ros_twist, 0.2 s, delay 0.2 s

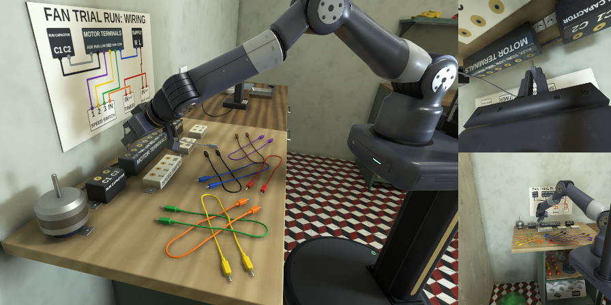R 827 0 99, 65 -37 -66, 49 87 0, 10. Base. Camera 649 649 388, -12 -89 -44, -99 10 6

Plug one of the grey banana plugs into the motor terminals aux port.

twist: {linear: {x: 0.004, y: -0.010, z: -0.040}, angular: {x: 0.00, y: 0.00, z: 0.00}}
gripper: {position: 0.000}
cmd_vel: {linear: {x: 0.000, y: 0.000}, angular: {z: 0.00}}
